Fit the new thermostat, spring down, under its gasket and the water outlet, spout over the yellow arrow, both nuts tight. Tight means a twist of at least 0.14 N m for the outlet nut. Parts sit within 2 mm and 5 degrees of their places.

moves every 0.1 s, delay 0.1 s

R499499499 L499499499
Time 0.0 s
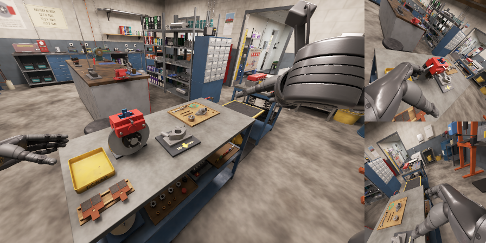C531 R554531343472552581594499533096t515488623i521606624m504606625r487607622l472604602e616518273 L414570323585537537543491410096t515512623i521394624m504394625r487393622l472396602e400614239 E473526

E494510
E478535
E457569
L500500500 E438601
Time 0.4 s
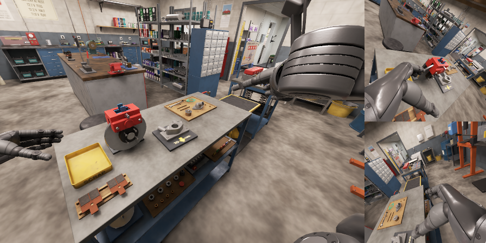C535 R549529346469552579593499537096t515488623i521606624m504606625r487607622l472604602e614517278 L410568320583537541547491412096t515512623i521394624m504394625r487393622l472396602e399612235 E471530

E427618
E428617
E441595
E463560
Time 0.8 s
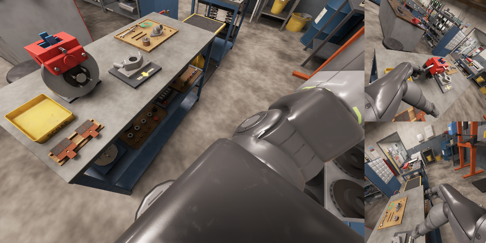C563 R510520362446552566577499564096t515488623i521606624m504606625r487607622l472604602e592507318 L385559294567537565572491431096t515512623i521394624m504394625r487393622l472396602e401603210 E452560

hold
hold
hold
hold
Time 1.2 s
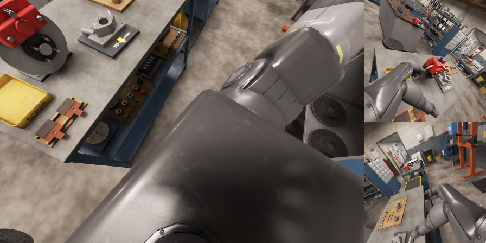C569 R501518364442552562573499569096t515488623i521606624m504606625r487607622l472604602e586506326 L381558288562537569576491436096t515512623i521394624m504394625r487393622l472396602e403602206 E449566

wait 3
B500497502
B499492505
B499486508
B499481511
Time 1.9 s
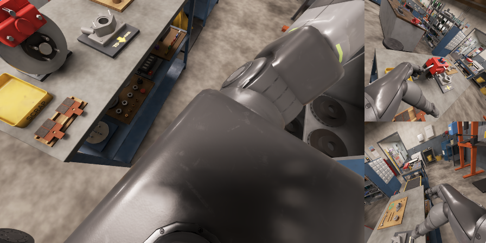C569 R501518364442552562573499569096t515488623i521606624m504606625r487607622l472604602e587506326 L381558288562537569576491436096t515512623i521394624m504394625r487393622l472396602e403602207 E448566

R502500502 B498474515
B498469518
B498464521
B498459523
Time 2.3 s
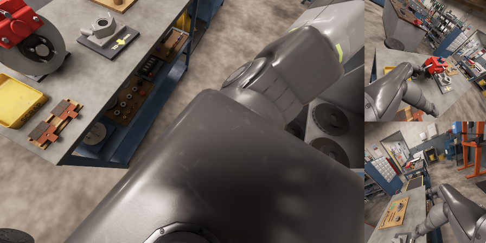C569 R501518364442552562573499569096t515488623i521606624m504606625r487607622l472604602e587506326 L381558288562537569576491436096t515512623i521394624m504394625r487393622l472396602e403602207 E448566

B497454526
B497450529
B497445532
B497442534
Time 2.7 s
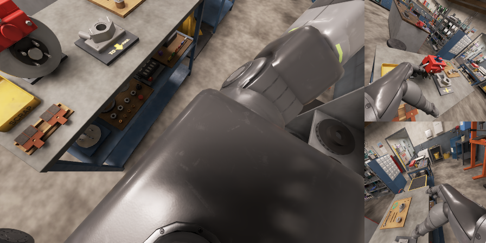C569 R501518364442552562573499569096t515488623i521606624m504606625r487607622l472604602e587506326 L381558288562537569576491436096t515512623i521394624m504394625r487393622l472396602e403602207 E448566

B497439536
B497435538
B497434539
B497431540
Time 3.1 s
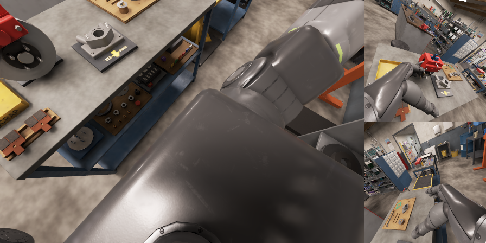C569 R501518364442552562573499569096t515488623i521606624m504606625r487607622l472604602e586506326 L381558288562537569576491436096t515512623i521394624m504394625r487393622l472396602e403602206 E448566

B497430541
B497429541
B497429541
B497429541
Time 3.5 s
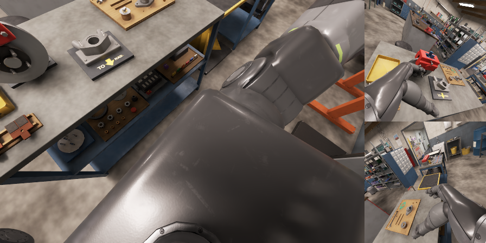C569 R501518364442552562573499569096t515488623i521606624m504606625r487607622l472604602e587506330 L381558288562537569576491436096t515512623i521394624m504394625r487393622l472396602e405602207 E448566

B497429542
B497429542
B497430540
B497432539
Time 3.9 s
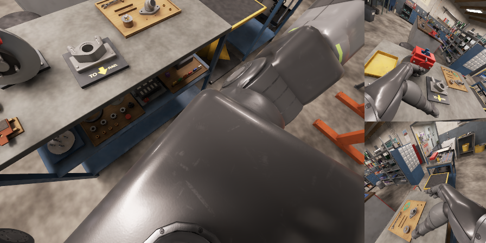C569 R501518364442552562573499569096t515488623i521606624m504606625r487607622l472604602e586506326 L381558288562537569576491436096t515512623i521394624m504394625r487393622l472396602e403602206 E448566

B497435538
B497439536
B497441534
B497445532
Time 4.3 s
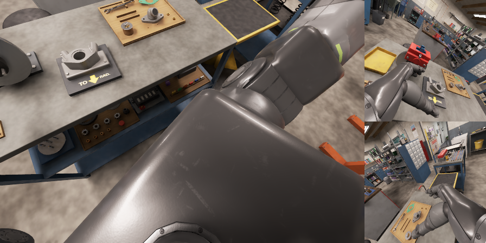C569 R501518364442552562573499569096t515488623i521606624m504606625r487607622l472604602e587506329 L381558288562537569576491436096t515512623i521394624m504394625r487393622l472396602e405602207 E448566

B498449530
B498454527
B498458524
B497463521
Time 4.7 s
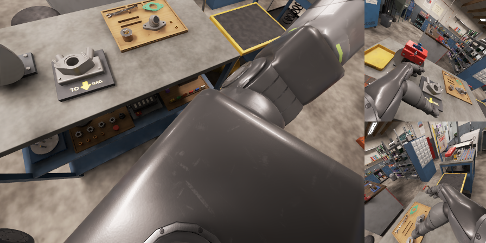C569 R501518364441552562573499569096t515488623i521606624m504606625r487607622l472604602e586506326 L381558288562537569576491436096t515512623i521394624m504394625r487393622l472396602e402602206 E448566

B498468519
B498474516
B499479512
B499485508
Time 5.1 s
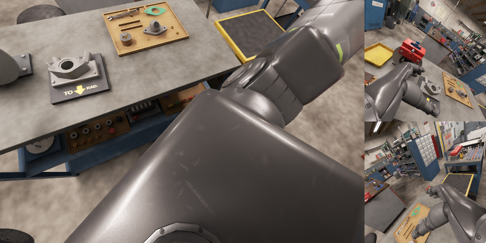C569 R501518364441552562573499569096t515488623i521606624m504606625r487607622l472604602e585506325 L381558288562537569576491436096t515512623i521394624m504394625r487393622l472396602e402602206 E448566

B499491505
hold
hold
hold
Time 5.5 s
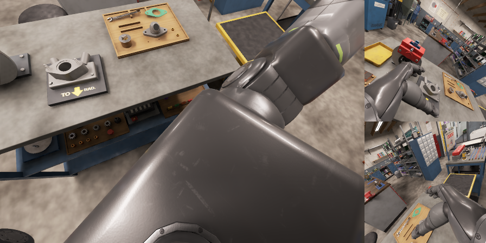C569 R501519364442552562572499569096t515488623i521606624m504606625r487607622l472604602e586506325 L381558288562537569576491436096t515512623i521394624m504394625r487393622l472396602e402602205 E448566

hold
hold
hold
L500499499
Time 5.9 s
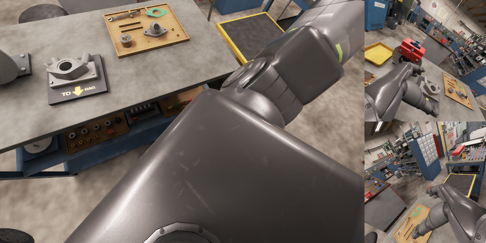C569 R501518364442552562573499569096t515488623i521606624m504606625r487607622l472604602e586506326 L381558288562537569576491436096t515512623i521394624m504394625r487393622l472396602e403602206 E448566

hold
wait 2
R500500499 L500500500
R499505500e499505500 L499506500e496505494
R498514501e498515501 L499516500e492513489
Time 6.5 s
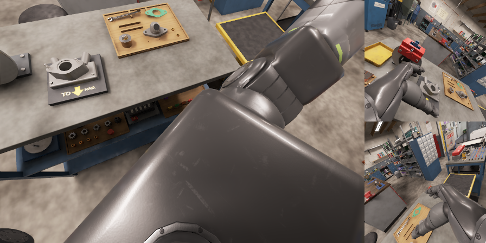C569 R501519364442552562573499569096t515488623i521606624m504606625r487607622l472604602e586506326 L381558288562537569576491436096t515512623i521394624m504394625r487393622l472396602e402602205 E448566

R497524501499500499500e497525503 L498526500499500499500e490522486
R497529501e497530504 L498530500e490525486
R498529500e498531504 L498529500e491525487
R499525499e498531504 L500525500e491525489
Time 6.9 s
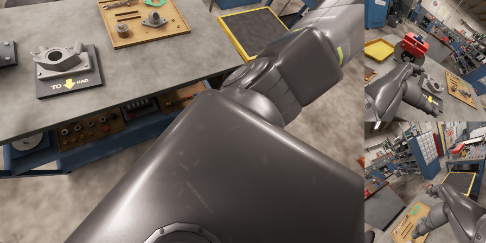C570 R504520362442553562573499569096t515488623i521606624m504606625r487607622l472604602e589505324 L385559286563538568576489436096t515512623i521394624m504394625r487393622l472396602e403600198 E448566

R501522499e499531503 L501522499e490523491
R501520499e499531502 L501520499e488521490
R502516498e500529500 L501514498501500500500e485518491
R502508497501500501500e500522497 L501506498e485510491
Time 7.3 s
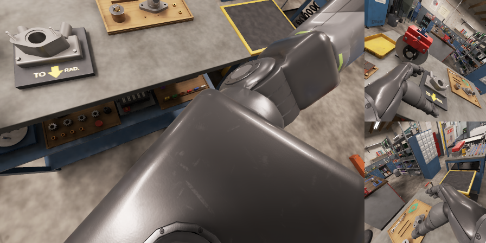C571 R511518357442553562573499568096t515488623i521606624m504606625r487607622l472604602e594508320 L390557282563537568576490436096t515512623i521394624m504394625r487393622l472396602e403599189 E448566

R502500497 L501499498501500501500e490502493
hold
L501498498
hold
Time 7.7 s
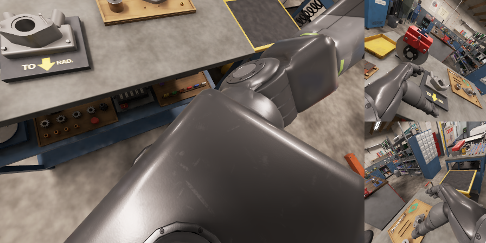C571 R513515355442552563573499568096t515488623i521606624m504606625r487607622l472604602e596508318 L392554280563537568576491435096t515512623i521394624m504394625r487393622l472396602e401596187 E448566

hold
E502497
E514479
E534449
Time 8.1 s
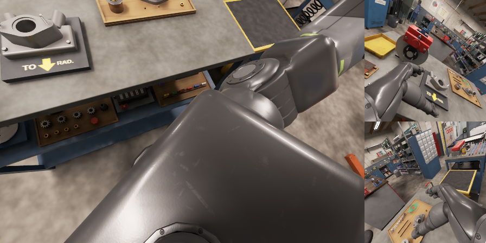C571 R513515355442552563573499568096t515488623i521606624m504606625r487607622l472604602e597508317 L392554281563537568576491435096t515512623i521394624m504394625r487393622l472396602e401596187 E449566

E557415
E573391
E578383
E570396
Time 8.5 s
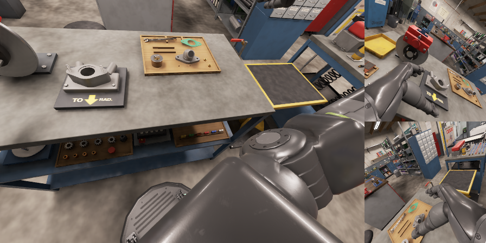C555 R540519343458552574587499550096t515488623i521606624m504606625r487607622l472604602e613512287 L406559298577537552559491420096t515512623i521394624m504394625r487393622l472396602e393601204 E462546

E550426
hold
hold
hold
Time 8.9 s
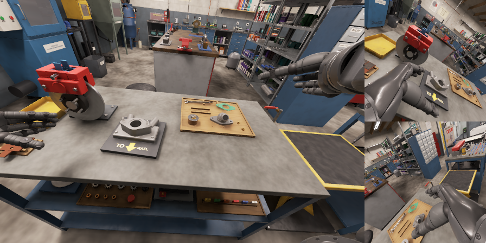C539 R563525328474552581595499531096t515488623i521606624m504606625r487607622l472604602e623518259 L422564311586537535541491409096t515512623i521394624m504394625r487393622l472396602e391606223 E474528

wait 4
Rm500498500
Ri498500500m500481499r500489501l500498501
Ri496500500m500456485r500458494l502476507
Ri495500500m502445462r502437467l506446496
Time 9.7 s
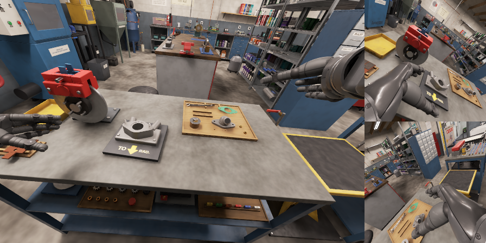C538 R564525328475552581595499530096t515488623i521606624m504601625r487604622l472604603e623518258 L423564312586537535541491409096t515512623i521394624m504394625r487393622l472396602e391606223 E474528

Rm502458456r503449447l507439468
Ri498500500m502482469r502476456l505461455
Rr501496479l501489465
Rm500499494l500501483
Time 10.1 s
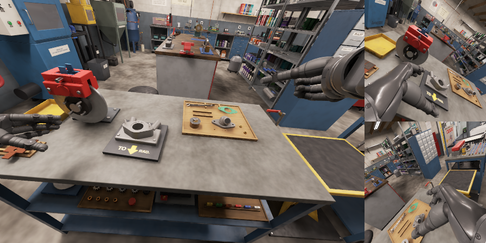C538 R564525328475552581595499530071t515488623i516604624m506544582r490540574l479538577e623518258 L423564312586537535541491409096t515512623i521394624m504394625r487393622l472396602e391606223 E474528

Ri500499500m500500495r500501495
R500498500499497499500t500506501i500494501r500501496l501500497e503504497
R499498502498491499500t500511501i500489501e507511494
R498500505496486498500t500512501i500485501
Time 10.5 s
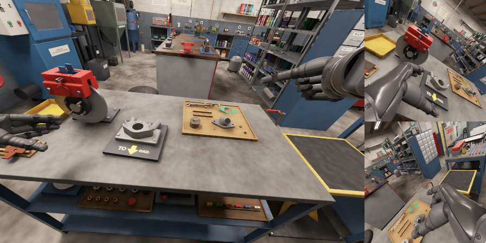C538 R564525328474553581595499531069t515489623i516603624m506544575r490540567l479539560e624518257 L423564312586537535541491409096t515512623i521394624m504394625r487393622l472396602e391606223 E474528

R496503508495483498500t500513500i500486500
R494508512494481497500t500513500i500487500
R491510515494480497500t500513500i500487500
R490512517495481496500t500513500i500487500
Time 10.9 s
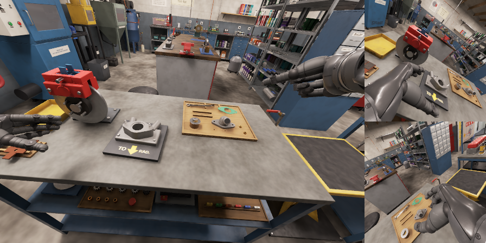C538 R562527331459559570586499551044t515505624i516585625m506544574r490540566l479539560e628530261 L423564312586537535541491409096t515512623i521394624m504394625r487393622l472396602e391607223 E474528

R489514517496481496500t500511500i500488500e500538527
R487516518496481495500t500510500i500494500e499529520
R486517519496480495500t500509500i499496500e500517508
R486517519496481495500t500499500e501507501
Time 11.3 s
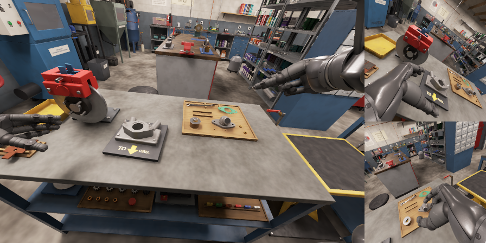C538 R557533337446565553569499572023t515520624i516571625m506544574r490540566l479539560e628543271 L423564312586537535541491409096t515512623i521394624m504394625r487393622l472396602e391606223 E474528

R486518519497481495500t501509498i501486497m500500498r500500498l500500498e500507503
R485520520497481495500t500502500i500498500m501500500r500500499l500500499
R485520521497481495500t501508499i501494499m501500500
R485521521498481495500t501518495i502485495m500500498r500500498l500500498
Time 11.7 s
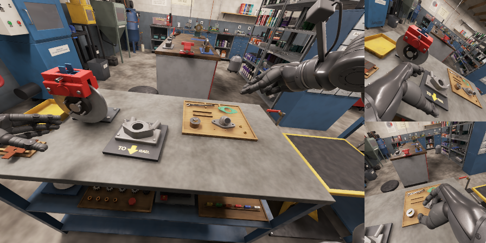C538 R551541345439572533547499588011t516527624i516562624m506544573r490540565l479539559e628547273 L423564312586537535541491409096t515512623i521394624m504394625r487393622l472396602e391606223 E474528

R484521521498481494500t500502500i500498500m499500501r500500501l500500501
R484522521499481494500t499494502i499508502
R483522522499480494500t499489503m500500502
R483523522500481494500
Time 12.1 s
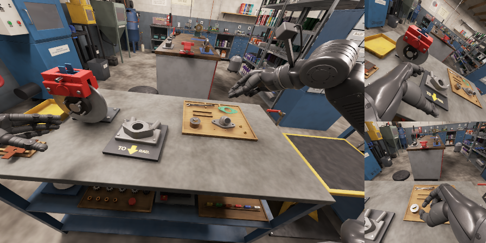C538 R545550353438578514523500597005t516532623i516560624m506544574r490540566l479539559e624554282 L423564312586537535541491409096t515512623i521394624m504394625r487393622l472396602e391606223 E474528

R482523521500481494500
R483524520501481493500
R483524521501480493500
R483524521501481493500
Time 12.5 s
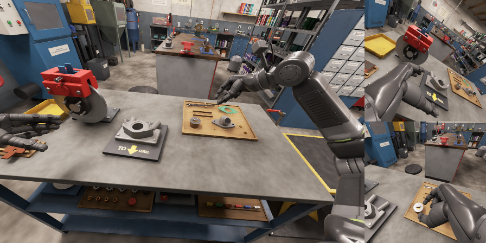C538 R539560361444583498496500600014t515527624i515567625m506544574r490540566l479539560e616564293 L423564312586537535541491409096t515512623i521394624m504394625r487393622l472396602e391606223 E474528

R483524520501481494500
R482525520502481494500
R483526519503481494500
R484524518503482494500
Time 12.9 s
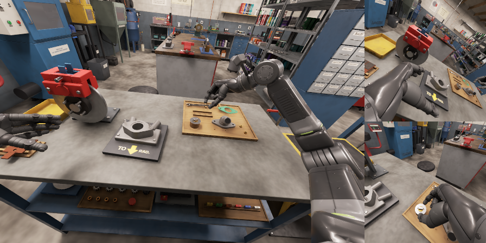C538 R533570369454587484469501595014t515526624i515567625m506544574r490540566l479539560e606571303 L423564312586537535541491409096t515512623i521394624m504394625r487393622l472396602e391606223 E474528

R486522515503483495500
R489520512503487496500
R492519509502493498500
R495514506
